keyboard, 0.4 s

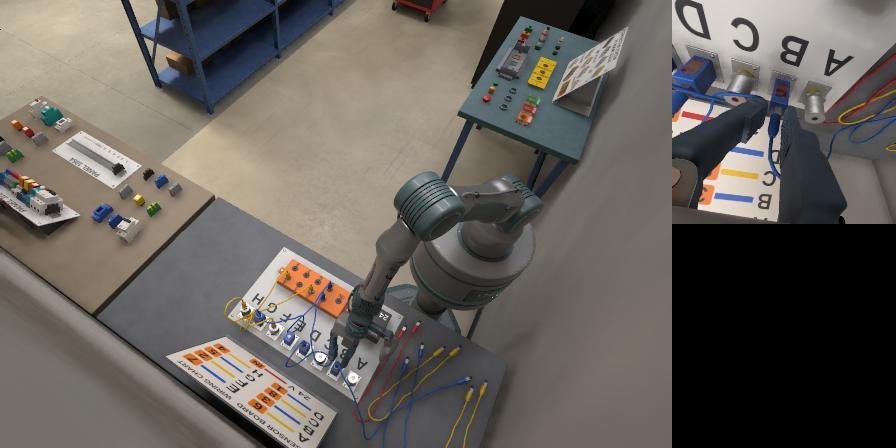R 81 1173 279, -23 86 -46, 86 -5 -51, 22. Base. Camera 1254, 4 84 55, 100 -5 0

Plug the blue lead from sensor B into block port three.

> d28 r58 w13 i6 e1 j1 z16
